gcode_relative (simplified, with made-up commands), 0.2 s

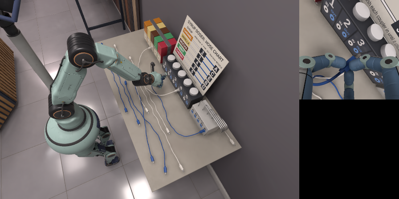R 592 22 173, 69 26 -68, 44 -89 10, 11, tips 0 -15 133, 8 4 129, -15 8 133. Base. Camera 246 -564 1086, 20 45 -87, 91 -40 -1

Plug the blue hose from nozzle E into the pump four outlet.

G91 G1 X6.6 Y-33.3 Z-15.8 A6.5 B0.6 C-3.7 S0.0
M100 (middle) 0.8 -0.3 -0.9
